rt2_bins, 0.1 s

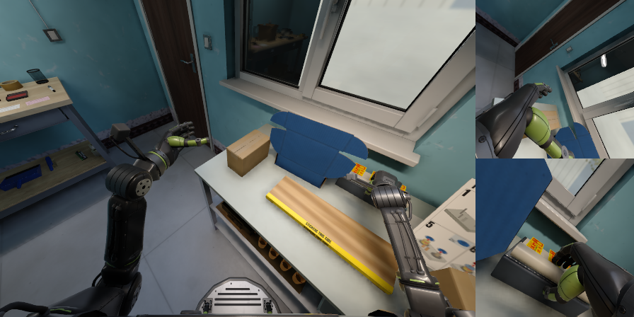R 475 -549 87, 30 -29 -91, 65 -64 41, 53, tips 15 13 124, 21 81 126, 4 81 125, -12 82 122, -28 84 109. L 493 116 346, 53 -85 -2, -82 -52 22, 96, tips 16 23 117, 21 -117 118, 4 -117 119, -13 -118 115, -28 -115 95. Base. Head 0 46. Camera 102 -2 633, 70 0 -72, 0 -100 0

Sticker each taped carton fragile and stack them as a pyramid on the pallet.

0 128 128 128 128 128 128 131 128 132 128 128 123 128 128 124 128 128 124 128 128 124 128 128 128 128 128 128 128 0 128 128 128 128 128 128 128 128 128 128 128 128 128 128 128 128 128 128 128 128
